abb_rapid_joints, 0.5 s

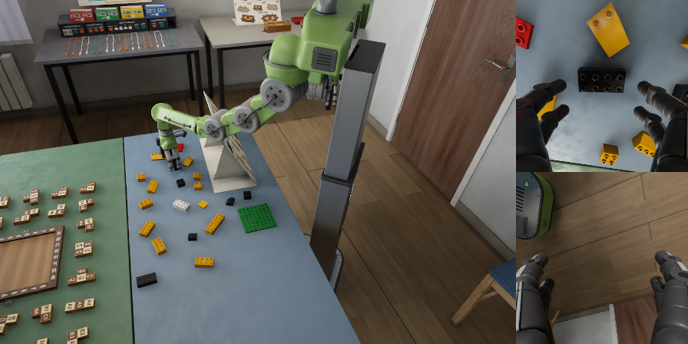R joints 89 1 43 65 125 141 104, 88 -646 121, 0 0 -100, 38 -93 0, 126, tips 18 -74 147, 18 74 147, -18 74 147, -18 -74 147. L joints -10 41 2 43 147 105 120, 627 96 40, 0 0 -100, -79 61 0, 87, tips 18 51 146, 18 -52 146, -18 -52 146, -18 52 146. Torso joints 762. Base. Camera -211 1137 1074, 28 -71 -65, -92 -38 2
T_ROB_R: MoveAbsJ [89.2,1.2,43.3,64.9,125.4,140.9,104.1], vmax, fine, tool0;
T_ROB_R: g_MoveTo 126.1;
T_ROB_R: Set_thumb [18.4,-73.8,146.7];
T_ROB_R: Set_index [18.4,73.7,146.7];
T_ROB_R: Set_middle [-18.4,73.7,146.7];
T_ROB_R: Set_ring [-18.4,-73.7,146.7];
T_ROB_L: MoveAbsJ [-10.5,41.1,2.5,43.4,146.8,105.2,119.5], vmax, fine, tool0;
T_ROB_L: g_MoveTo 86.8;
T_ROB_L: Set_thumb [18.4,50.9,146.5];
T_ROB_L: Set_index [18.4,-51.8,146.3];
T_ROB_L: Set_middle [-18.4,-51.8,146.3];
T_ROB_L: Set_ring [-18.4,51.9,146.3];
Set_torso [762.2];
Set_base [0.0,0.0,0.0];

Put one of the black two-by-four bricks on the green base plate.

T_ROB_R: Set_index [18.4,73.6,146.7];
T_ROB_R: Set_middle [-18.4,73.6,146.7];
T_ROB_R: Set_ring [-18.4,-73.6,146.7];
T_ROB_L: MoveAbsJ [-10.4,43.7,-0.8,39.6,150.0,98.8,122.4], vmax, fine, tool0;
T_ROB_L: g_MoveTo 60.2;
T_ROB_L: Set_thumb [18.4,38.6,146.5];
T_ROB_L: Set_index [18.4,-36.7,146.3];
T_ROB_L: Set_middle [-18.4,-36.7,146.3];
T_ROB_L: Set_ring [-18.4,36.7,146.3];
Set_base [0.0,-0.1,0.0];
